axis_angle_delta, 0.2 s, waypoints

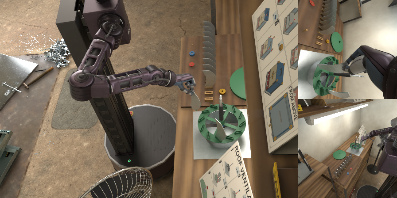R 373 -377 237, 41 -33 -85, 72 69 8, 0, tips 13 33 104, 14 43 105, 6 38 54, -8 35 48, -18 34 44. Base. Camera 379 -1284 1356, -13 62 -77, 98 -2 -18

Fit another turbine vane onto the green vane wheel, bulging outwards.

position: -1.3 -3.9 0.6; rotation: -0.01 -0.06 -1.00 8.5; thumb: 0.1 0.7 -0.2; index: 0.1 -0.7 -0.2; middle: 0.0 0.0 0.0; ring: 0.0 -0.1 0.1; little: 0.0 0.0 0.0
base: 0.0 0.0 0.0
